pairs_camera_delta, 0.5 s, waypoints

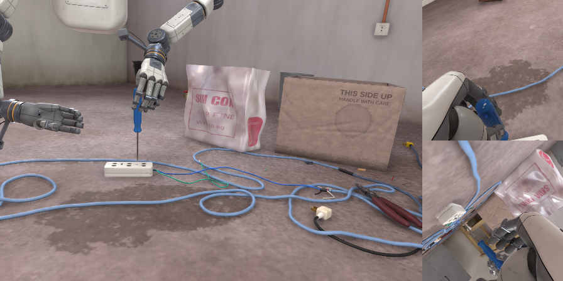R -393 -35 808, 83 17 -53, 52 9 85, 50, tips 15 14 124, 21 79 125, 4 79 125, -12 80 122, -27 82 109. L -200 -96 794, -36 93 5, -37 -20 91, 11, tips 13 -33 124, 20 -58 126, 2 -60 124, -13 -52 122, -28 -55 109. Camera 329, 7 -96 -26

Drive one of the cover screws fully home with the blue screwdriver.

R: position x=+0 y=+0 z=+0 grip=-1 thumb thumb_x=+0 thumb_y=+0 thumb_z=+0 index index_x=+0 index_y=+0 index_z=+0 middle middle_x=+0 middle_y=+0 middle_z=+0 ring ring_x=+0 ring_y=+0 ring_z=+0 | L: position x=+4 y=+2 z=-1 rotation rx=+4.2 ry=-55.6 rz=-15.7 grip=-11 thumb thumb_x=+2 thumb_y=-29 thumb_z=-12 index index_x=+0 index_y=+16 index_z=-7 middle middle_x=+3 middle_y=+16 middle_z=-8 ring ring_x=+0 ring_y=+0 ring_z=+0 little little_x=+0 little_y=-1 little_z=+0
